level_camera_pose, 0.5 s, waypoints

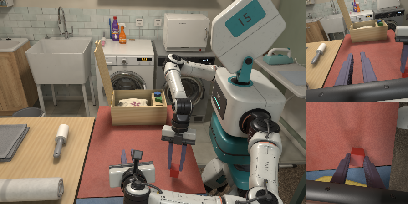R 113 705 705, -4 98 -20, 98 0 -19, 35. L -67 569 624, -17 31 94, 98 0 18, 20. Base. Camera 773, 2 50 87, 100 -3 0
R528676426496598480598500481035 L483642406483531594598500518020 B500500500

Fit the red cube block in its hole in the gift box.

R528667432496598480598500481029
